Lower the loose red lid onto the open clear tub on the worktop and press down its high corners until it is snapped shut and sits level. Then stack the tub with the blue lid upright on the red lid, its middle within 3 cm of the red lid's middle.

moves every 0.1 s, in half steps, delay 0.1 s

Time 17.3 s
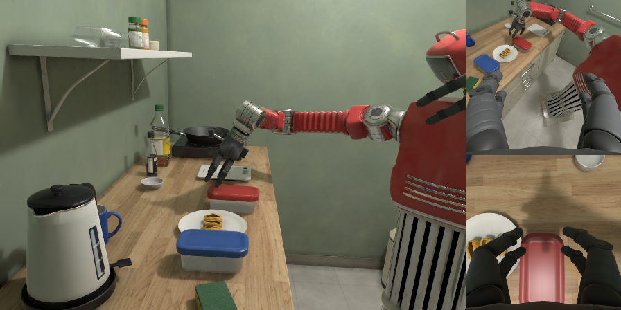C517 R492598517453588502505500600068t518458647i518542647m482542647r482458647e555567585 L609522414467560573586488549126t518574647i518426647m482426647r482574647e675554368

R501470417502500502500t500489500i500511500m500512500r500489500
R503480403501500504500t500489500i500512500m500512500r500488500
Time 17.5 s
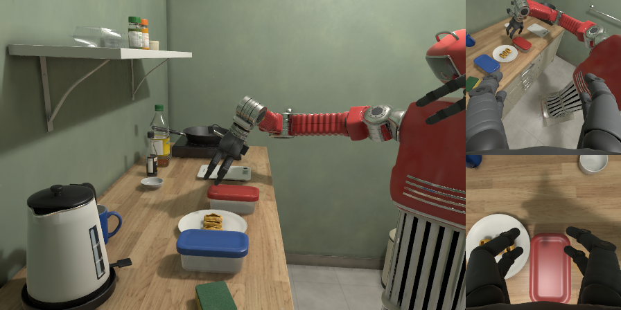C517 R492594509454589502505500600081t518451647i518548647m482548647r482452647e550571575 L609522414467560573586488549126t518574647i518426647m482426647r482574647e675554368

R504490397t500489500i500512500m500511500r500488500e467516402
R504496395500500502500t500488500i500512500m500511500r500488500e472500409
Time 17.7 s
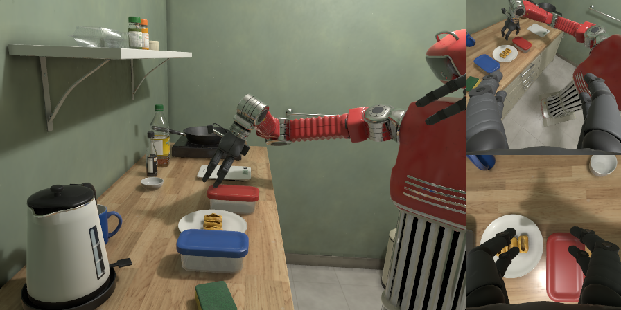C517 R492593498452588502505500600095t518444647i518555647m482556647r482445647e547573565 L609522414467560573586488549126t518574647i518426647m482426647r482574647e675554368

R502496395499500504500t500490500i500511500m500511500r500489500e475486411
R502496397t500491500i500511500m500512500r500489500e481480416
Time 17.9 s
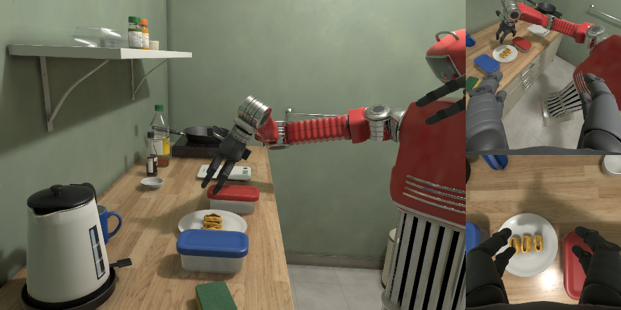C517 R492593487452588503505500600110t518437647i518563647m482562647r482437647e544571555 L609522414467560573586488549126t518574647i518426647m482426647r482574647e675554368

R504496395t500494501i500509500m500510500r500491500e485478413
R504498397499500504500t500494500e492484410
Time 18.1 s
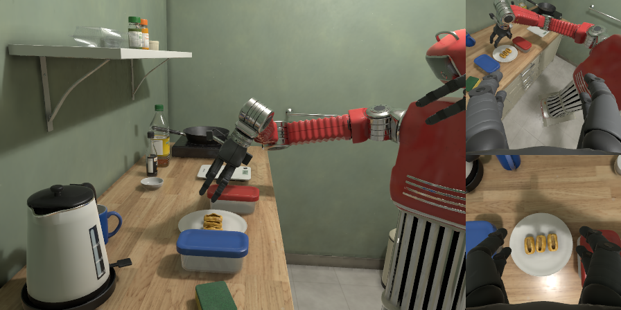C517 R492593475451587503505500600123t518431647i518570647m482571647r482430647e542569545 L609522414467560573586488549126t518574647i518426647m482426647r482574647e675554368

R504498393i500502500m500502500e496478408
R504500397e502480409
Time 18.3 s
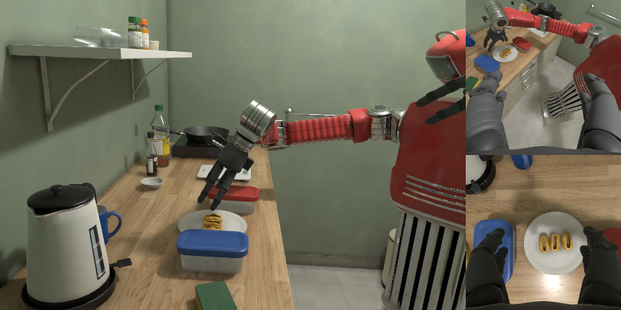C517 R492593463450587503505499600126t518427647i518574647m482574647r482426647e542566534 L609522414467560573586488549126t518574647i518426647m482426647r482574647e675554368

R503500401499498504500
R504508410
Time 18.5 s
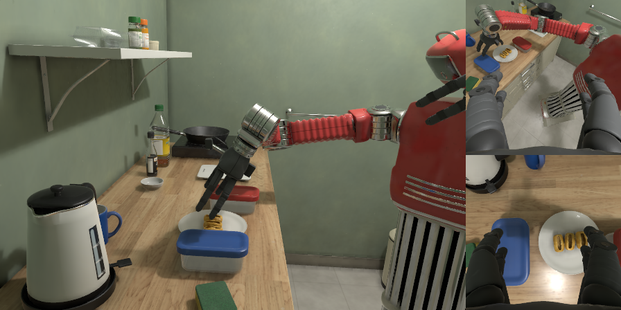C517 R492593452450586503505499600126t518426647i518574647m482574647r482426647e543565524 L609522414467560573586488549126t518574647i518426647m482426647r482574647e675554368

R503516428
R502522446498500502500
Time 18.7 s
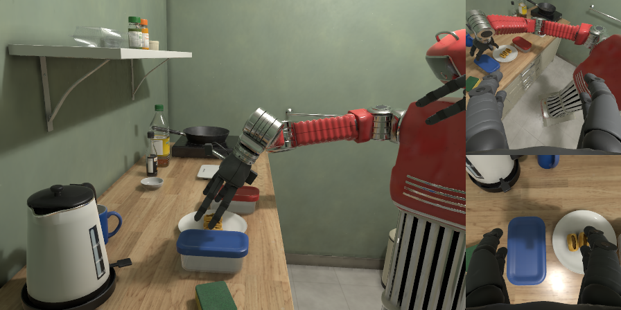C517 R493595443449586503505499600126t518426647i518574647m482574647r482426647e545565515 L609522414467560573586488549126t518574647i518426647m482426647r482574647e675554368

R501520466
R502512484
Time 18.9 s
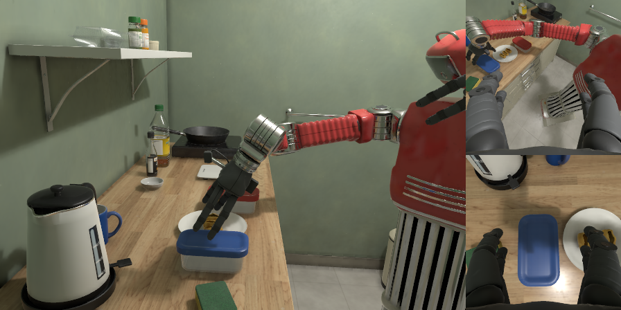C517 R493597437449586503505500600126t518426647i518574647m482574647r482426647e546565512 L609522414467560573586488549126t518574647i518426647m482426647r482574647e675554368

hold
R502498502
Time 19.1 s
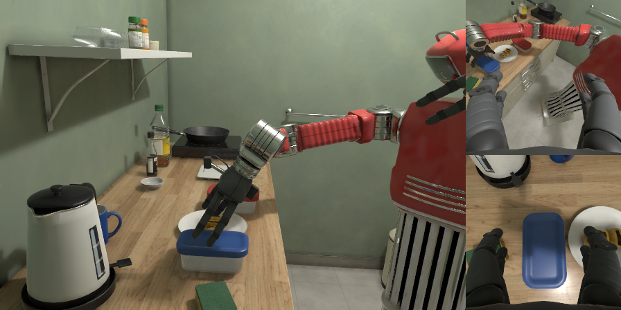C517 R493598436449586503505500600126t518426647i518574647m482574647r482426647e546565511 L609522414467560573586488549126t518574647i518426647m482426647r482574647e675554368

hold
R500500502t500502500i500498500m500498500r500502500
